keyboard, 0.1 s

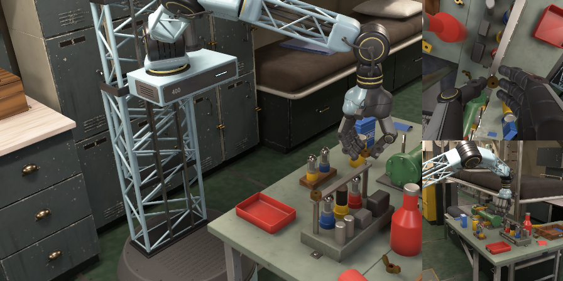R 340 638 1145, 0 100 0, -85 0 53, 22, tips 0 -23 175, 30 20 178, 0 22 178, -30 21 178. Camera 826, -4 45 89, 100 9 0

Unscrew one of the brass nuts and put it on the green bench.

> a11 r5 w7 e2 x15 middle 0 -1 -1
